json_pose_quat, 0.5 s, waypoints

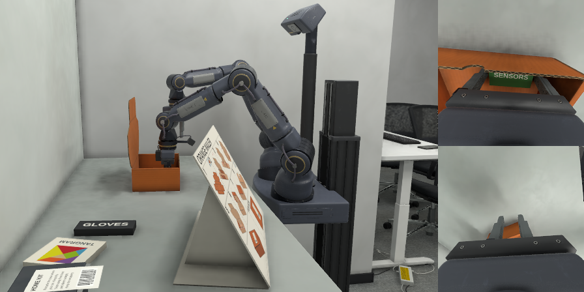R 501 -136 147, 0 0 -100, -95 32 0, 30. L 527 123 17, 0 0 -100, -3 100 0, 101. Base. Camera 453 1565 422, -8 -98 -19, -100 8 1
{"right": {"position": [0.501, -0.136, 0.147], "rotation": [0.001, 0.583, -0.812, 0.000], "gripper": 0.030}, "left": {"position": [0.527, 0.123, 0.017], "rotation": [0.001, -0.016, 1.000, 0.001], "gripper": 0.101}, "base": [0.000, 0.000, 0.000]}

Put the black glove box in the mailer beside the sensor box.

{"left": {"position": [0.527, 0.132, 0.106]}}
